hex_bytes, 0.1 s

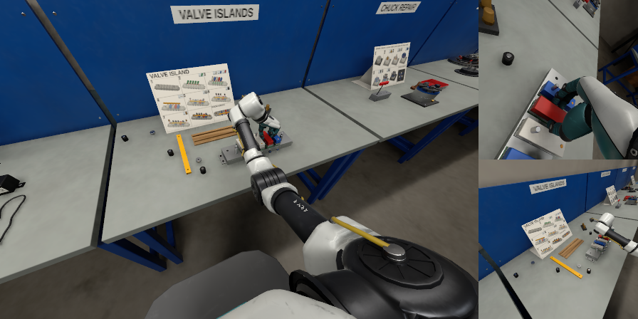R 142 498 601, 1 100 0, 91 -1 41, 27, tips 15 26 124, 24 68 125, 6 67 125, -10 43 56, -22 42 51. Base. Head -23 46. Camera 571, 1 74 67, 100 -2 0

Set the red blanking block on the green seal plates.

8017FE7F78008008009B47FF7EE7FE8008008007FF8127F88007DA81A80D7E681A800800800800800
